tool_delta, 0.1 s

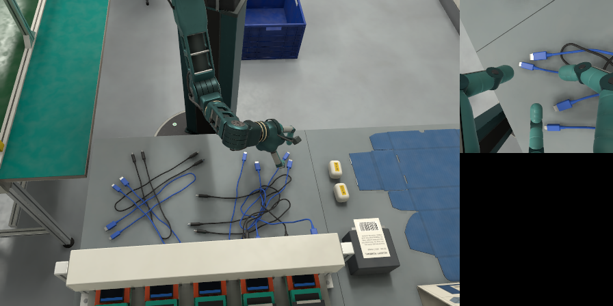R 202 1002 627, 44 89 10, -71 41 -57, 64, tips 0 -40 147, 35 20 147, -35 20 147. Base. Camera 1086, 4 85 52, 100 -4 0

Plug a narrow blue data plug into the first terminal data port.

R484497516510488506499t500500500i500500500m500500500 B500500500
